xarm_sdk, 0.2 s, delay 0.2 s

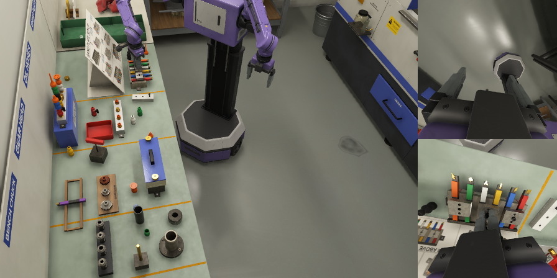R 468 -236 79, 0 0 -100, 39 92 0, 9. L 380 431 246, 0 0 -100, 0 -100 0, 94. Base. Camera 1646 858 1351, -57 -30 -76, -52 85 6
right.set_servo_cartesian([468.1, -235.9, 79.0, 179.8, -0.2, 157.2])
right.set_gripper_position(80)
left.set_servo_cartesian([380.0, 431.2, 245.9, -180.0, 0.0, 0.0])
left.set_gripper_position(850)
base.move(0.0, 0.0, 0.0)

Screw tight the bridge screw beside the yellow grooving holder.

right.set_servo_cartesian([468.3, -235.8, 78.8, 180.4, 0.0, 91.3])
right.set_gripper_position(0)
left.set_servo_cartesian([380.2, 431.1, 245.6, -180.0, 0.0, 0.0])
